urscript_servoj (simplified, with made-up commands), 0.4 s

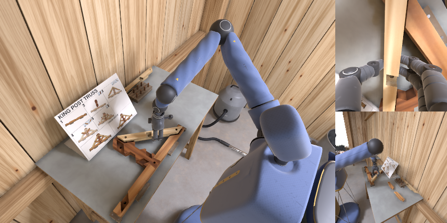R joints 120 22 -113 125 -68 12 47, 606 -29 55, 8 -4 -100, -80 60 -9, 29, tips 0 -25 176, 15 26 178, -15 27 178. Torso joints 647. Base. Camera 192 523 1024, 36 -56 -74, -78 -62 10
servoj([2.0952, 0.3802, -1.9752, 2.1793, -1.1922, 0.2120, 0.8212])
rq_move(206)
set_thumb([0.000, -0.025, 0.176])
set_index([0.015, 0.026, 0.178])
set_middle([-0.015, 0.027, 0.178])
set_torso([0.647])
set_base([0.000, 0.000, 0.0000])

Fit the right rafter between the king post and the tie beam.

servoj([2.0853, 0.3750, -1.9750, 2.1890, -1.1888, 0.1961, 0.8351])
rq_move(230)
set_thumb([0.000, 0.005, 0.163])
set_index([0.015, 0.001, 0.168])
set_middle([-0.015, 0.003, 0.169])
set_base([0.000, 0.000, 0.0001])
